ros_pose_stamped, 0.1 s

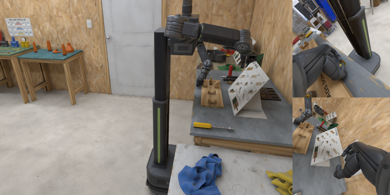R 381 -358 1252, 10 18 -98, 48 85 21, 19, tips 14 18 91, 14 61 92, 5 36 62, -8 34 55, -18 33 50. L 161 237 878, -13 5 -99, 33 95 1, 7, tips 14 -25 91, 15 -50 91, 5 -37 53, -8 -35 48, -18 -34 43. Base. Camera 151 -1495 1595, -23 87 -43, 97 24 -3
right_pose: {position: {x: 0.3813, y: -0.3578, z: 1.2522}, orientation: {x: 0.255, y: 0.961, z: 0.101, w: 0.027}}
right_gripper: {position: 0.0185}
right_thumb: {thumb_x: 0.0136, thumb_y: 0.0176, thumb_z: 0.0908}
right_index: {index_x: 0.0138, index_y: 0.0611, index_z: 0.0920}
right_middle: {middle_x: 0.0051, middle_y: 0.0363, middle_z: 0.0620}
right_ring: {ring_x: -0.0082, ring_y: 0.0336, ring_z: 0.0555}
right_little: {little_x: -0.0180, little_y: 0.0325, little_z: 0.0497}
left_pose: {position: {x: 0.1610, y: 0.2371, z: 0.8780}, orientation: {x: -0.165, y: -0.984, z: -0.014, w: 0.067}}
left_gripper: {position: 0.0067}
left_thumb: {thumb_x: 0.0143, thumb_y: -0.0246, thumb_z: 0.0908}
left_index: {index_x: 0.0153, index_y: -0.0504, index_z: 0.0911}
left_middle: {middle_x: 0.0052, middle_y: -0.0374, middle_z: 0.0534}
left_ring: {ring_x: -0.0084, ring_y: -0.0346, ring_z: 0.0483}
left_little: {little_x: -0.0183, little_y: -0.0345, little_z: 0.0433}
base: {forward: 0.0000, left: 0.0000, turn_left: 0.000}

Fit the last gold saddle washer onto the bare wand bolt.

right_pose: {position: {x: 0.3814, y: -0.3576, z: 1.2523}, orientation: {x: 0.255, y: 0.961, z: 0.101, w: 0.027}}
right_gripper: {position: 0.0187}
right_thumb: {thumb_x: 0.0137, thumb_y: 0.0169, thumb_z: 0.0907}
right_index: {index_x: 0.0137, index_y: 0.0621, index_z: 0.0920}
right_middle: {middle_x: 0.0052, middle_y: 0.0366, middle_z: 0.0614}
right_ring: {ring_x: -0.0082, ring_y: 0.0334, ring_z: 0.0555}
right_little: {little_x: -0.0177, little_y: 0.0326, little_z: 0.0492}
left_pose: {position: {x: 0.1605, y: 0.2369, z: 0.8808}, orientation: {x: -0.165, y: -0.984, z: -0.014, w: 0.067}}
left_gripper: {position: 0.0000}
left_thumb: {thumb_x: 0.0146, thumb_y: -0.0295, thumb_z: 0.0884}
left_index: {index_x: 0.0158, index_y: -0.0474, index_z: 0.0905}
left_middle: {middle_x: 0.0052, middle_y: -0.0375, middle_z: 0.0534}
left_ring: {ring_x: -0.0084, ring_y: -0.0356, ring_z: 0.0472}
left_little: {little_x: -0.0183, little_y: -0.0354, little_z: 0.0426}
